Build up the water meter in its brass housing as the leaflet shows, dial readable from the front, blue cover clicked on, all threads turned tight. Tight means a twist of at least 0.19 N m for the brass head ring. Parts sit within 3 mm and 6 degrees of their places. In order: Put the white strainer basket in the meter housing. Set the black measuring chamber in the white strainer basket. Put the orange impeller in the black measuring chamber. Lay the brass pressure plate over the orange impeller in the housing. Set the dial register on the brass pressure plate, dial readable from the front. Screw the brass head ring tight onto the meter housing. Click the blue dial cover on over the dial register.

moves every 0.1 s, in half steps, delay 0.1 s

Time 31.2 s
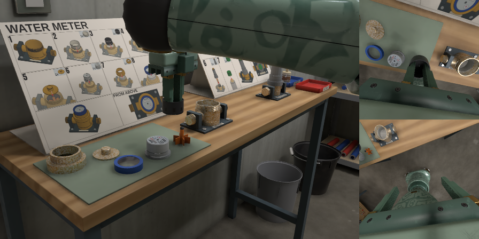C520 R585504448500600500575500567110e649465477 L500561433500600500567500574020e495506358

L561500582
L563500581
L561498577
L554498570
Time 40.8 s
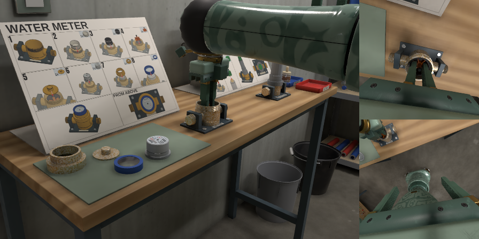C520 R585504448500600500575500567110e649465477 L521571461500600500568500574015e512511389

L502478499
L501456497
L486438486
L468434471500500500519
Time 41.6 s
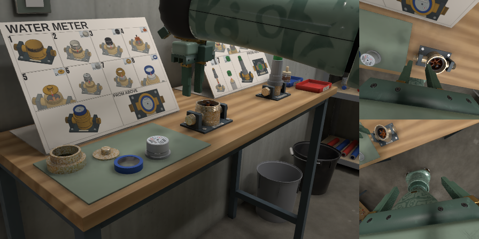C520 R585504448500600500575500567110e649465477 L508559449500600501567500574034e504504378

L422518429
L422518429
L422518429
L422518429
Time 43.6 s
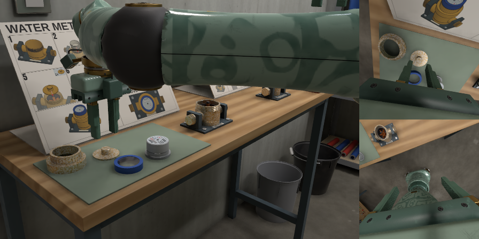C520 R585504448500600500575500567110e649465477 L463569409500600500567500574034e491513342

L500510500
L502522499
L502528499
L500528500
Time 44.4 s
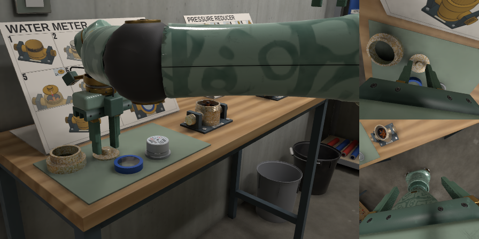C520 R585504448500600500575500567110e649465477 L464579410500600500567500574034e491518343

L500508500
hold
L500502500
L500502500500500500480
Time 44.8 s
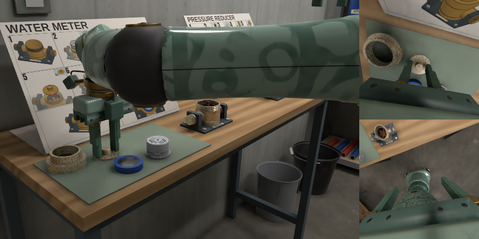C520 R586504448500600500575500567110e649465477 L463580409500600500567500574034e491519343

hold
hold
hold
hold
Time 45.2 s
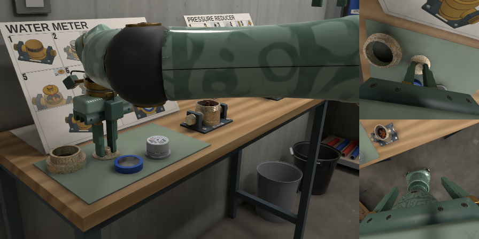C520 R586504448500600500575500567110e649465477 L463580409500600500567500574019e491519343

L500502500500500500494
hold
hold
L502480499
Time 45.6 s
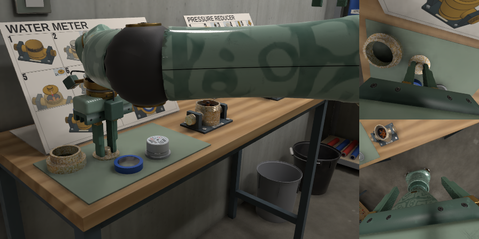C520 R586504448500600500575500567110e649465477 L463580409500600500567500574019e491519343

L503456501
L510426508
L524408518
L547422538
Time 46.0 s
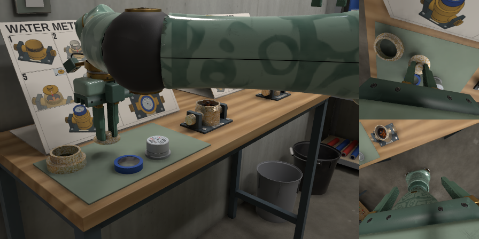C520 R585504448500600500575500567110e649465477 L465569411500600500567500574019e491515343

L568452558
L577478569
L581492571
L584500572
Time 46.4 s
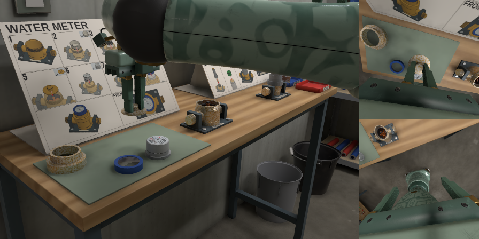C520 R585504448500600500575500567110e649465477 L479560424499600499567501574019e493508351

L584500572
L582500573
L582498573
L581498571
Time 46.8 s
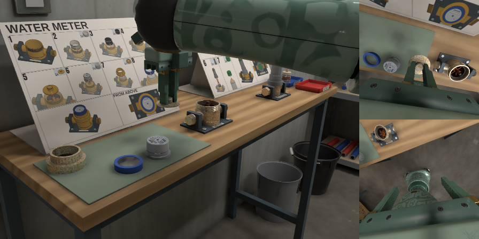C520 R585504448500600500575500567110e649465477 L497560440500600499567501574019e497507366

L583498570
L580500570
L574500564
L554500546
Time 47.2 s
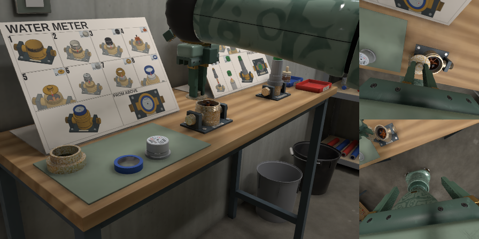C520 R585504448500600500575500567110e649465477 L515560456500600499567501574019e507506382

L533498528
L515498512
hold
hold
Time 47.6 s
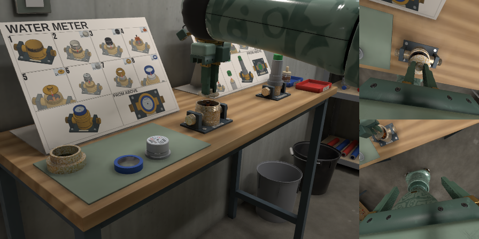C520 R585504448500600500575500567110e649465477 L522560461500600500567500574019e513506389

hold
hold
hold
L499498498
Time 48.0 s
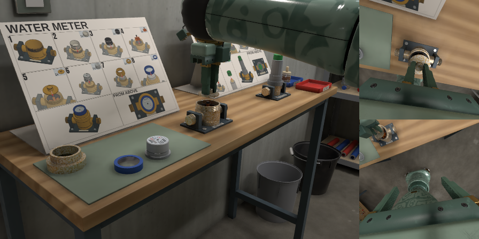C520 R585504448500600500575500567110e649465477 L521560461500600500567500574019e513506389

hold
hold
L501498497
hold
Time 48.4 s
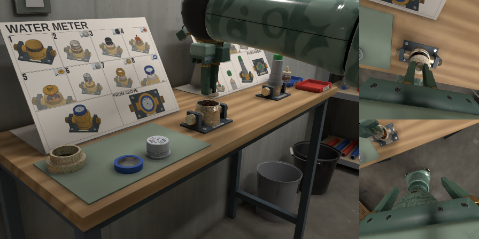C520 R585504448500600500575500567110e649465477 L521560461500600500567500574019e513506389

L501500497
L502508499
L502518499
L500524500
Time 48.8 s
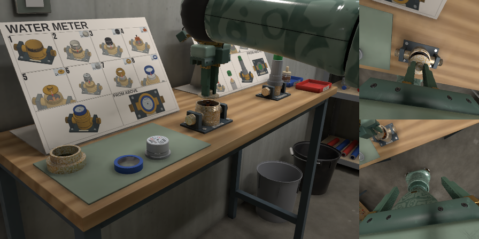C520 R585504448500600500575500567110e649465477 L521562461500600500567500574019e513506389

L500526500
L502522499
L501516497
L501510497
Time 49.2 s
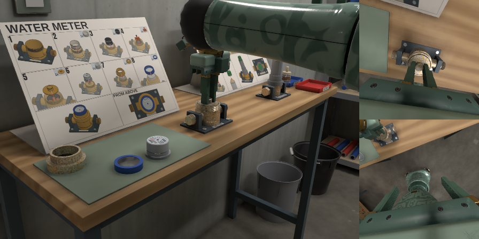C520 R585504448500600500575500567110e649465477 L521567461500600500567500574019e512509389

L502506499
hold
hold
L500500500500500500510
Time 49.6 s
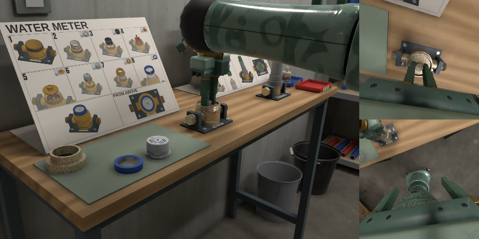C520 R585504448500600500575500567110e649465477 L521569461500600500567500574019e512510389

L500500500500500500508
hold
hold
hold
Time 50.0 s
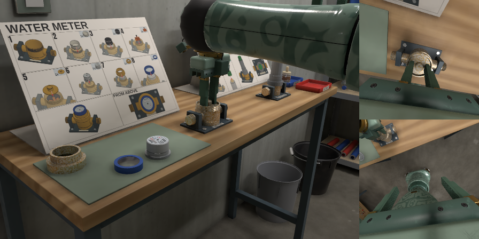C520 R585504448500600500575500567110e649465477 L521569461500600500567500574027e512510389

hold
L501482497500484500500
L496464491500468500500
L478462464502458499500e472456461
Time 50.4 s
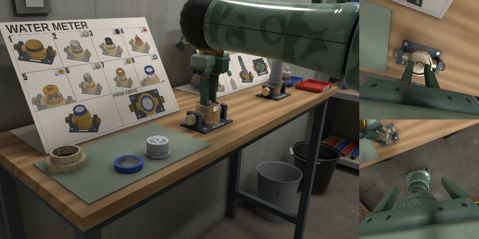C520 R585504448500600500575500567110e649465477 L521566461500600500561500579027e512509389

L460472433502452499537e451460434
L449490416500450500500e446478418
L446508411499450498500
L446516411499448498500
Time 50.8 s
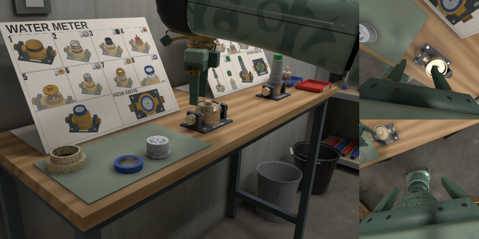C520 R585504448500600500575500567110e649465477 L512562446499600501529500596064e504502377

L446518411500448500500
L446518411500448500500
L446518411499450498500
L448518414499450498500
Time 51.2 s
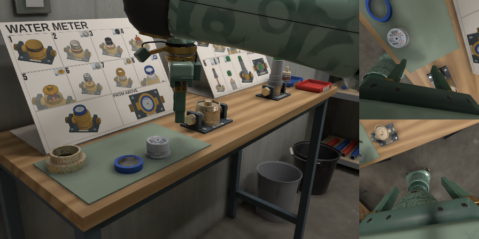C520 R585504448500600500575500567110e649465477 L500566427499600501489499599064e495501357

L455514424499450498500
L466510446500460500500
L480506466498472501500
L491502482498486501500
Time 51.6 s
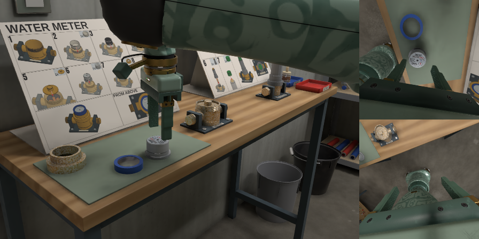C520 R585504448500600500575500567110e649465477 L491569412500600501457499590064e492502341

hold
hold
hold
L503508501
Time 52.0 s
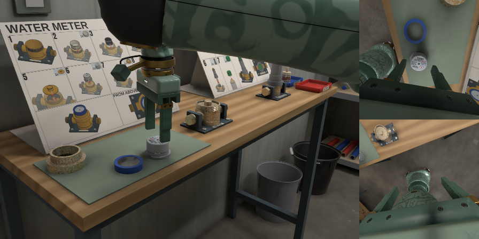C520 R585504448500600500575500567110e649465477 L490570411499600500454499589064e492502339

L503520501
L502530499
L502532499
L500526500
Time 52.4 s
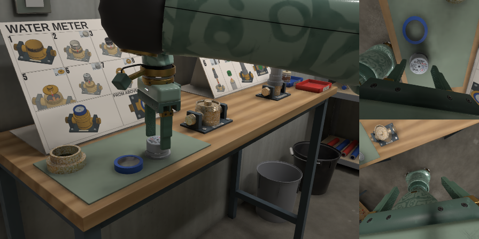C520 R585504448500600500575500567110e649465477 L491575411500600500454500589064e492504340

L500516500
L500506500
L502502499
hold
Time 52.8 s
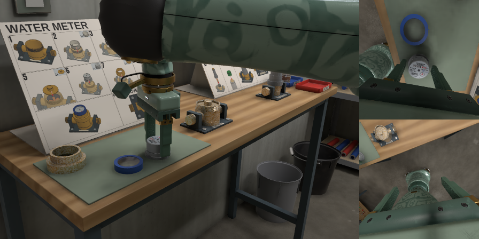C520 R585504448500600500575500567110e649465477 L491578411499600500454500589064e491506340

hold
L502500499500500500479
hold
hold
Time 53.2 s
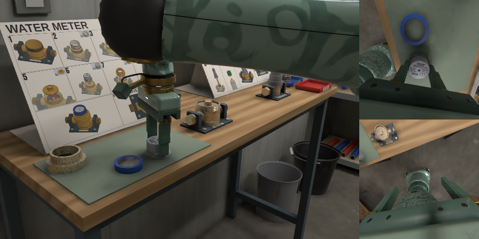C520 R585504448500600500575500567110e649465477 L491578411499600500454500589047e491506340

hold
L500498500500500500495
hold
hold
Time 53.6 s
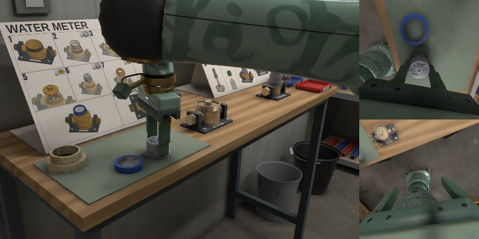C520 R585504448500600500575500567110e649465477 L491578411499600500454500589047e491506340

hold
L502482499500512500500
L503460501500526500500
L507434507500536500500
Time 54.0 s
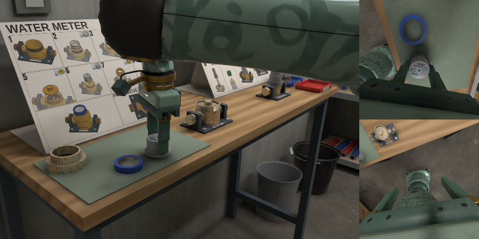C520 R585504448500600500575500567110e649465477 L491575411500600500460500592047e491506340

L513418520500542500500
L528428542500544500500
L540450564498544501500
L549474578498544501500
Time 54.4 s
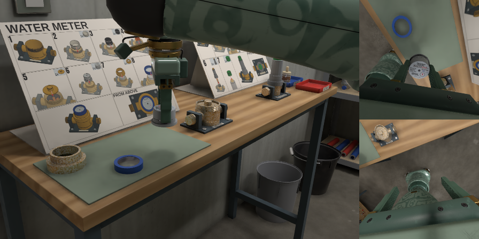C520 R585504448500600500575500567110e649465477 L495560418500600501491499600047e493500344

L554492584500542500500
L554500584500542500500
L554500584502544499500
L554500584503544501500
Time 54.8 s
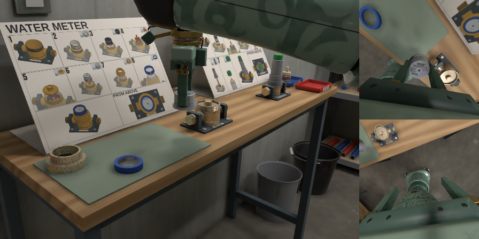C520 R585504448500600500575500567110e649465477 L506559437500600499524501597047e497499363

L551500584501542502500
L548500579501542502500
L545500571501542502500
L534500552503534501500
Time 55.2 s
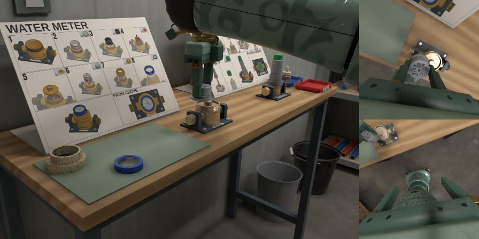C520 R585504448500600500575500567110e649465477 L517559455500600499554501584047e507502381

L521500532503524501500
L507500514500512500500
L501500504500504500500
hold
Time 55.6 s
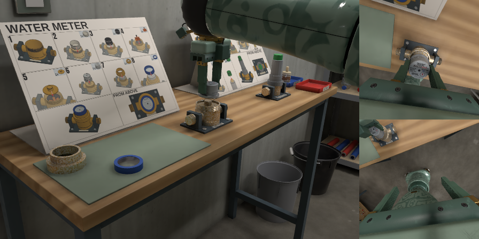C520 R585504448500600500575500567110e649465477 L521559461500600500567500574047e513504389

L501498497
hold
hold
L500506500
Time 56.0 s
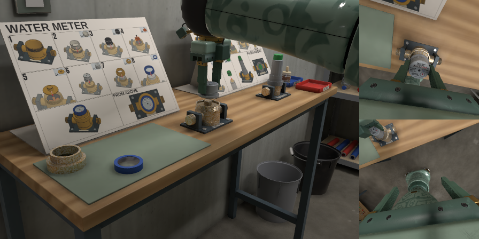C520 R585504448500600500575500567110e649465477 L521559461500600500567500574047e513504389

L500514500
L500518500
L502520499
L501518497
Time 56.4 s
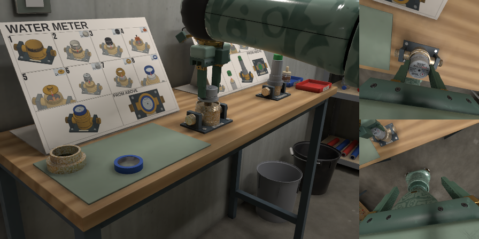C520 R585504448500600500575500567110e649465477 L521562461500600500567500574047e513506389

L499514498
L500510500
L502506499
hold
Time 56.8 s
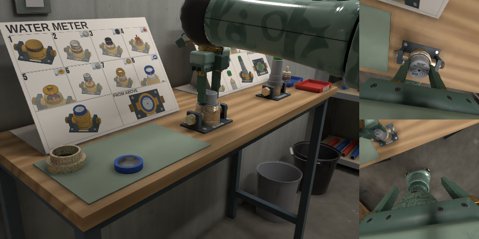C520 R585504448500600500575500567110e649465477 L521566461500600500567500574047e512508389

L502500499500502500500
hold
hold
L499500498500500500515
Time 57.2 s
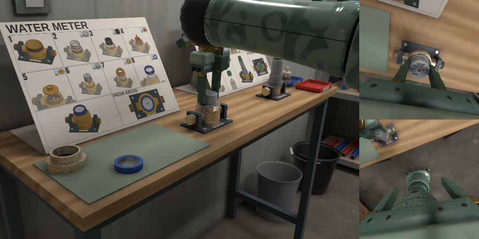C520 R585504448500600500575500567110e649465477 L521566461500600500567500574047e512508389

hold
hold
hold
hold
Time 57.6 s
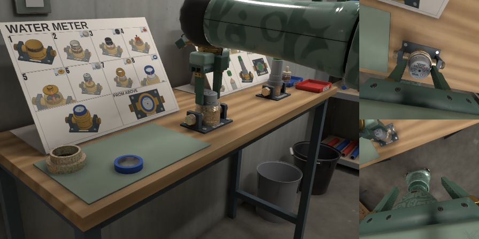C520 R585504448500600500575500567110e649465477 L521566461500600500567500574062e512508389

hold
L502480499500496500500
L501458497500492500500
L489436488500490500500
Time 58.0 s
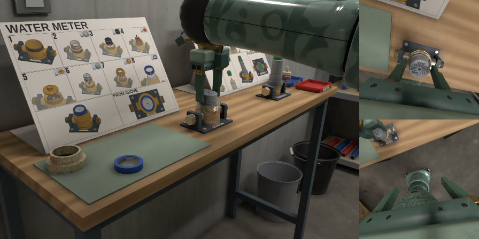C520 R585504448500600500575500567110e649465477 L521563461500600500566500575062e512507389

L473430474500490500512
L450458457500490500500
L429492439500488500500
L421512432500488500500
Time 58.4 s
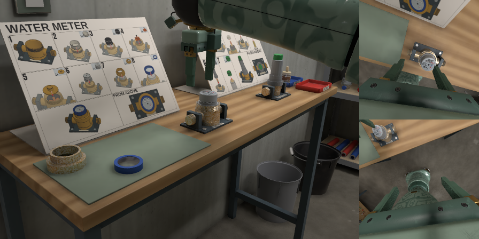C520 R586504448500600500575500567110e649465477 L513552454500600501560500580074e509500383

L421518432500490500500
L421520432498490501500
L421520432497488499500
L421520432499488498500
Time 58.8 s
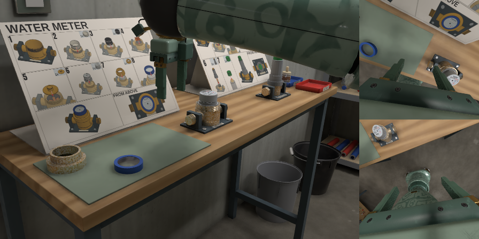C520 R585504448500600500575500567110e649465477 L495556439500600500552500585074e499502368

L422520434500488500500
L422520434500488500500
L421520432500490500500
L421520432499490503500
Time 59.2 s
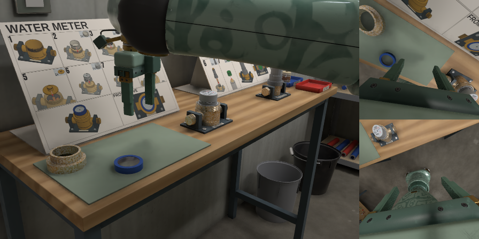C520 R585504448500600500575500567110e649465477 L478561424501600500544499590074e494506355

L422520434498488501500
L422518434500488500500
L422518434501488502500
L426518436501488502500
